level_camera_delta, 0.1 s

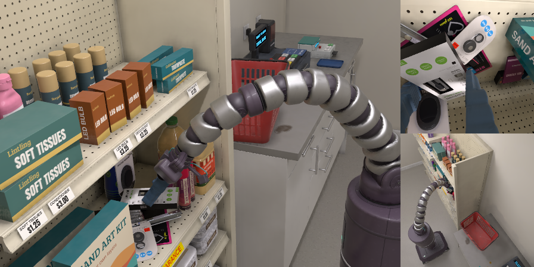R -204 846 1194, -60 80 1, -18 -12 -98, 87. Camera 987, -3 46 89, 100 6 0

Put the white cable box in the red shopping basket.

R540466500501499499491
